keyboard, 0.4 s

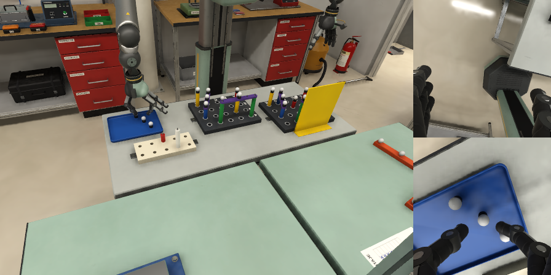R -247 634 890, 6 100 -1, 100 -6 3, 36, tips 0 -28 144, 23 103 129, 0 26 147, -23 103 129. L 620 487 1345, 0 100 0, -85 0 -52, 126, tips 0 76 145, 23 -74 147, 0 -74 147, -23 -74 147. Base. Camera 1540, 3 65 76, 100 -4 0

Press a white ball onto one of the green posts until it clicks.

R> d5 f22 s1 x10 thumb 0 5 1 middle 0 -6 0
